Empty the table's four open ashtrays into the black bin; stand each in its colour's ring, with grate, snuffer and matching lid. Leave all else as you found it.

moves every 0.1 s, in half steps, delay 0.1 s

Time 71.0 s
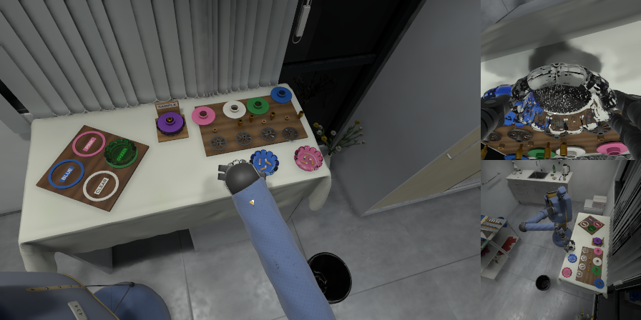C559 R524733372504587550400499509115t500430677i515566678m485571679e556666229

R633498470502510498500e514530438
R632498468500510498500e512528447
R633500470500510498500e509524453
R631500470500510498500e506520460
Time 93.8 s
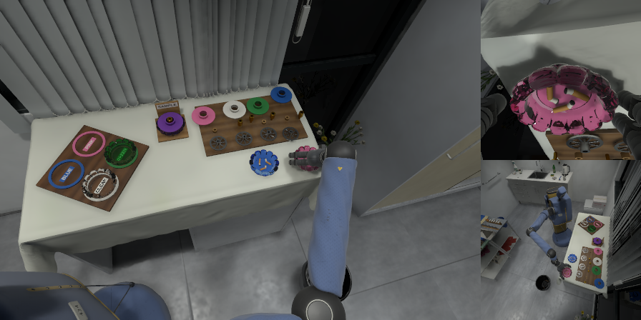C559 R591746401497587550400500494134t500421677i515577678m485577679e554676256

hold
Ri500496500m500496500
Rt500502500i500496500m500501500
Ri500496500
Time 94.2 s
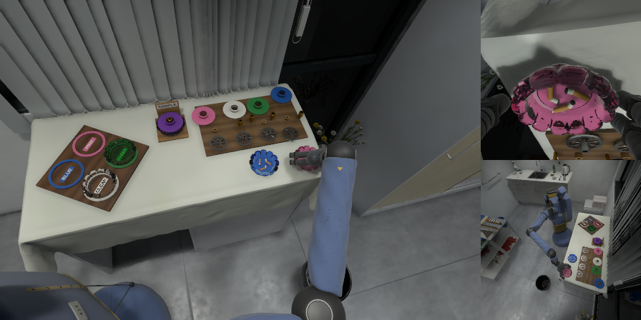C559 R591746401497587550400500494125t500426677i515573678m485574678e554676256

Rt500502500i500496500
Rt500503500i500496500
Ri500496500m500501500
Rt500503500i500496500
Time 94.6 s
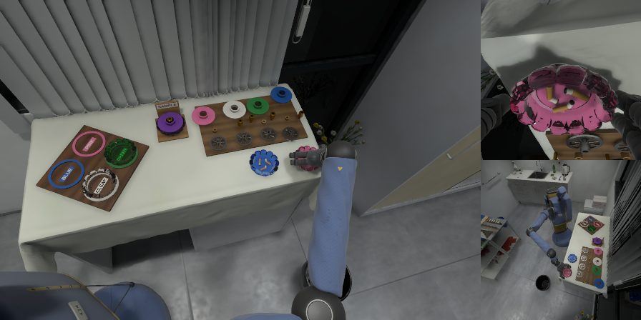C559 R591746401497587550400500494121t500429677i515569678m485576678e554676256

Ri500501500
Rt500498500i500500499
Rt500503500i500495500m500496500
Rt500510501i500490501m500491502
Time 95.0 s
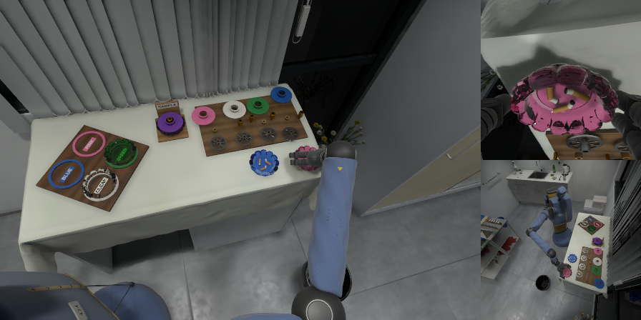C559 R591746401497587550400500494121t500429677i515569678m485576678e554676256

Rt500516501i500486502m500487502
hold
Rt500516501i500485501m500489501
hold
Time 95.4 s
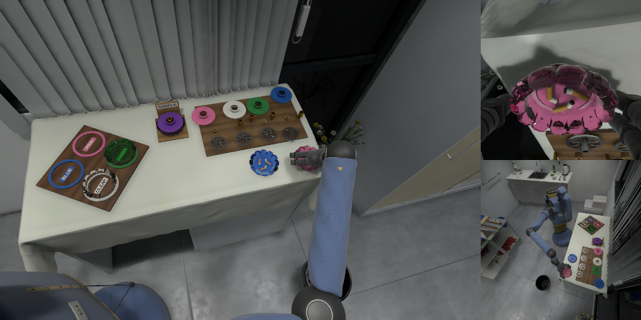C559 R591746401497587550400500494115t500431677i515567678m485572679e554676256

hold
hold
hold
hold
